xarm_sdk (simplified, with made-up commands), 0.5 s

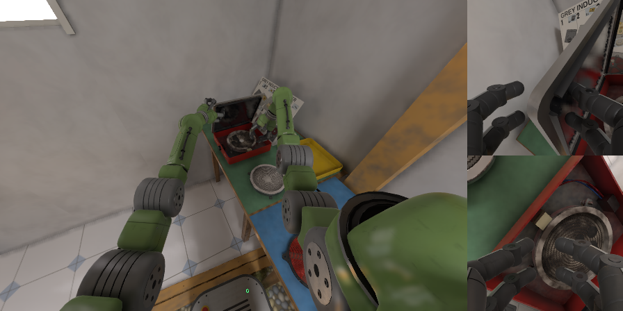R 696 -371 125, 22 27 -94, 60 72 35, 21, tips 19 -19 146, 18 18 146, -18 19 146, -18 -18 146. L 841 -191 256, 77 -60 -23, -61 -58 -53, 45, tips 19 31 147, 18 -31 147, -18 -31 147, -18 31 146. Base. Head -20 46. Camera 112 -29 668, 66 -23 -72, -33 -94 0
right.set_servo_cartesian([695.7, -370.9, 125.4, 159.8, -0.2, 140.2])
right.set_gripper_position(142)
right.move_thumb(18.5, -18.7, 146.1)
right.move_index(18.4, 18.4, 146.3)
right.move_middle(-18.4, 18.9, 146.5)
right.move_ring(-18.4, -18.4, 146.5)
left.set_servo_cartesian([840.7, -190.8, 256.1, -113.1, -54.5, -108.6])
left.set_gripper_position(305)
left.move_thumb(18.8, 30.7, 146.6)
left.move_index(18.4, -30.6, 147.0)
left.move_middle(-18.4, -30.5, 146.8)
left.move_ring(-18.4, 31.3, 146.5)
base.move(0.0, 0.0, 0.0)
head.move(-19.5, 45.7)

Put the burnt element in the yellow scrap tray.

right.set_servo_cartesian([696.2, -370.1, 126.1, 159.7, -0.3, 140.3])
right.set_gripper_position(144)
right.move_thumb(18.5, -17.8, 145.8)
right.move_index(18.4, 18.7, 146.4)
right.move_middle(-18.4, 18.6, 146.6)
right.move_ring(-18.4, -18.7, 146.6)
left.set_servo_cartesian([841.0, -190.5, 256.9, -113.2, -54.6, -108.5])
left.set_gripper_position(300)
left.move_thumb(18.5, 29.4, 146.2)
left.move_index(18.4, -30.9, 147.0)
left.move_middle(-18.4, -30.9, 146.9)
left.move_ring(-18.4, 31.2, 146.8)
base.move(0.1, -0.1, 0.0)
head.move(-19.4, 45.8)
